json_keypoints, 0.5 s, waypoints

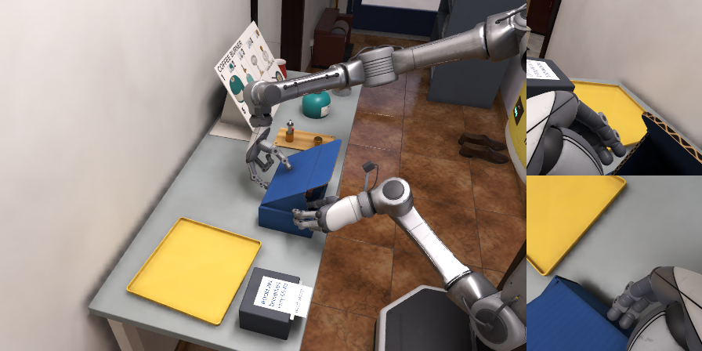R 666 -39 94, -75 33 -58, 66 29 -69, 66, tips 12 10 134, 26 92 135, 7 92 135, -11 43 71. L 567 79 95, 77 -41 -50, -47 -88 0, 32, tips 15 -27 134, 25 -75 136, 7 -75 135, -11 -43 71. Base. Camera 480 854 875, 19 -74 -65, -97 -24 0
{"right": {"points": [756.0, -78.0, 163.4, 637.9, -51.1, 123.8, 694.9, -26.5, 64.1], "thumb": [11.8, 9.5, 134.4], "index": [25.7, 91.8, 135.3], "middle": [6.7, 92.0, 135.2], "ring": [-10.6, 43.1, 71.4]}, "left": {"points": [474.9, 127.9, 155.3, 554.7, 56.4, 95.5, 578.9, 102.2, 95.4], "thumb": [14.7, -26.8, 134.2], "index": [25.4, -74.5, 135.8], "middle": [6.8, -75.1, 134.8], "ring": [-10.8, -43.2, 71.2]}, "base": [0.0, 0.0, 0.000]}

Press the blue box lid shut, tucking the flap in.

{"right": {"points": [755.4, -77.8, 162.9, 641.6, -48.9, 118.5, 690.6, -27.9, 67.6], "thumb": [12.1, 16.0, 133.8], "index": [25.7, 85.6, 135.3], "middle": [6.7, 86.3, 135.0], "ring": [-10.6, 43.4, 65.5]}, "left": {"points": [433.8, 135.3, 174.6, 507.6, 65.3, 108.0, 528.5, 97.9, 108.1], "thumb": [15.7, -32.1, 134.2], "index": [25.4, -66.3, 135.8], "middle": [6.8, -67.3, 135.5], "ring": [-10.8, -43.2, 71.4]}, "base": [0.1, -0.1, 0.000]}
